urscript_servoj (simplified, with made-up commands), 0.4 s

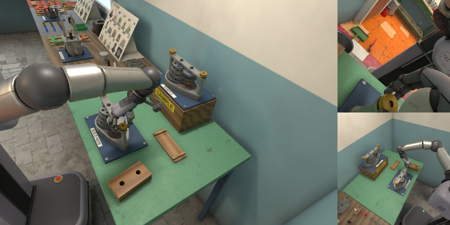R joints 123 19 41 74 150 102 27, 461 -117 138, 0 0 -100, -100 -9 0, 21, tips 13 22 104, 21 55 105, 4 57 105, -8 36 47. Torso joints 662. Base. Camera 424 -593 636, 29 69 -67, 95 -30 10
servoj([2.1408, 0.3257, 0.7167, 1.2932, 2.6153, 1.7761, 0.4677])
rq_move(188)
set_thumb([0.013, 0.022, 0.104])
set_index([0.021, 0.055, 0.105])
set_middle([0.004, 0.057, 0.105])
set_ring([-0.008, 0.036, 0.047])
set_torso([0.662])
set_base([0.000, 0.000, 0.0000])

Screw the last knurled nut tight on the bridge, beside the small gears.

servoj([2.0724, 0.5897, 0.8939, 1.3788, 2.6655, 1.5714, 1.1275])
rq_move(235)
set_thumb([0.015, 0.051, 0.092])
set_index([0.018, 0.040, 0.100])
set_middle([0.005, 0.042, 0.099])
set_base([0.000, 0.000, -0.0001])
